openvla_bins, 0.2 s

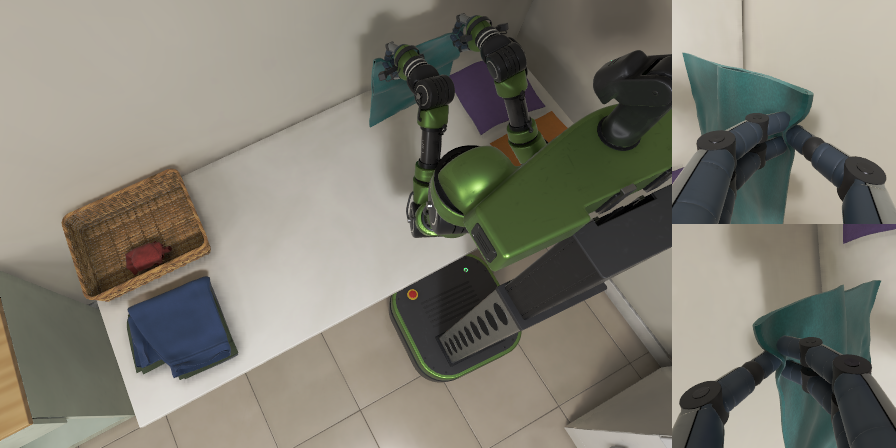R 344 -537 1357, -25 -35 91, 30 86 41, 0, tips 0 -11 145, 12 3 146, -12 3 146. L 148 -451 1332, -29 -33 90, -34 -84 -42, 0, tips 0 10 145, 12 -3 146, -12 -4 146. Base. Camera 1560, -3 -36 -93

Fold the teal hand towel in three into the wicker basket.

128 128 128 128 128 128 0 128 128 128 128 128 128 128 128 128 128 128 128 128 128 128 0 128 128 128 128 128 128 128 128 128 128 160 128
